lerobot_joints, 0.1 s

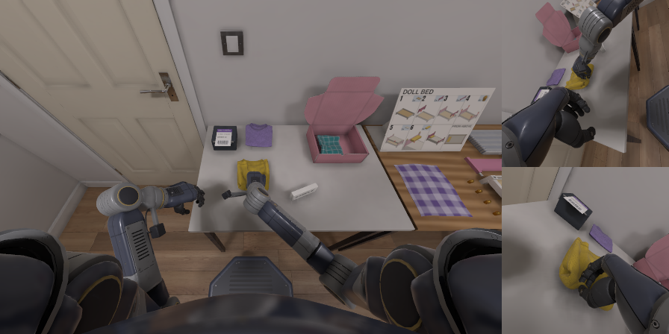R joints 15 9 -61 86 -29 -60 56, 462 -4 796, 16 0 -99, 99 -1 16, 0, tips 16 42 122, 23 57 124, 6 55 123, -10 43 56, -22 42 51. L joints -4 -8 27 125 40 -102 -59, 320 199 912, 0 0 -100, -64 77 0, 30, tips 15 -24 124, 21 -69 125, 4 -70 125, -13 -69 121, -28 -72 110. Torso joints 637. Base. Head 0 56. Camera 101 0 1486, 56 0 -83, 0 -100 0
{"right_j1.pos": 15.2, "right_j2.pos": 8.5, "right_j3.pos": -61.3, "right_j4.pos": 86.4, "right_j5.pos": -29.3, "right_j6.pos": -60.2, "right_j7.pos": 56.2, "right_grip.pos": 0, "right_thumb_x.pos": 16.5, "right_thumb_y.pos": 42.0, "right_thumb_z.pos": 121.6, "right_index_x.pos": 22.8, "right_index_y.pos": 56.6, "right_index_z.pos": 123.7, "right_middle_x.pos": 5.5, "right_middle_y.pos": 55.0, "right_middle_z.pos": 122.8, "right_ring_x.pos": -10.0, "right_ring_y.pos": 42.6, "right_ring_z.pos": 56.3, "right_little_x.pos": -21.8, "right_little_y.pos": 41.8, "right_little_z.pos": 51.1, "left_j1.pos": -3.9, "left_j2.pos": -8.2, "left_j3.pos": 27.1, "left_j4.pos": 124.9, "left_j5.pos": 39.7, "left_j6.pos": -101.6, "left_j7.pos": -58.9, "left_grip.pos": 31, "left_thumb_x.pos": 14.8, "left_thumb_y.pos": -24.1, "left_thumb_z.pos": 123.9, "left_index_x.pos": 21.2, "left_index_y.pos": -68.9, "left_index_z.pos": 125.2, "left_middle_x.pos": 3.7, "left_middle_y.pos": -69.6, "left_middle_z.pos": 124.9, "left_ring_x.pos": -12.6, "left_ring_y.pos": -69.4, "left_ring_z.pos": 121.3, "left_little_x.pos": -27.9, "left_little_y.pos": -71.8, "left_little_z.pos": 109.5, "t1.pos": 637.1, "forward.pos": 0.0, "left.pos": 0.0, "turn_left.pos": 0.0, "pan.pos": 0.0, "tilt.pos": 56.0}

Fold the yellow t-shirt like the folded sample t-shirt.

{"right_j1.pos": 15.0, "right_j2.pos": 9.0, "right_j3.pos": -61.3, "right_j4.pos": 85.6, "right_j5.pos": -28.9, "right_j6.pos": -60.1, "right_j7.pos": 56.4, "right_grip.pos": 0, "right_thumb_x.pos": 18.5, "right_thumb_y.pos": 61.1, "right_thumb_z.pos": 113.6, "right_index_x.pos": 21.8, "right_index_y.pos": 46.6, "right_index_z.pos": 120.7, "right_middle_x.pos": 5.5, "right_middle_y.pos": 47.0, "right_middle_z.pos": 119.8, "right_ring_x.pos": -10.1, "right_ring_y.pos": 42.9, "right_ring_z.pos": 56.2, "right_little_x.pos": -21.2, "right_little_y.pos": 41.1, "right_little_z.pos": 51.3, "left_j1.pos": -3.9, "left_j2.pos": -8.1, "left_j3.pos": 27.1, "left_j4.pos": 124.9, "left_j5.pos": 39.7, "left_j6.pos": -101.8, "left_j7.pos": -58.8, "left_grip.pos": 32, "left_thumb_x.pos": 14.9, "left_thumb_y.pos": -23.8, "left_thumb_z.pos": 123.9, "left_index_x.pos": 21.2, "left_index_y.pos": -68.3, "left_index_z.pos": 125.1, "left_middle_x.pos": 3.7, "left_middle_y.pos": -69.1, "left_middle_z.pos": 124.9, "left_ring_x.pos": -12.6, "left_ring_y.pos": -69.1, "left_ring_z.pos": 121.3, "left_little_x.pos": -27.9, "left_little_y.pos": -71.2, "left_little_z.pos": 109.5, "t1.pos": 636.8, "forward.pos": 0.0, "left.pos": -0.1, "turn_left.pos": 0.0, "pan.pos": 0.0, "tilt.pos": 56.0}
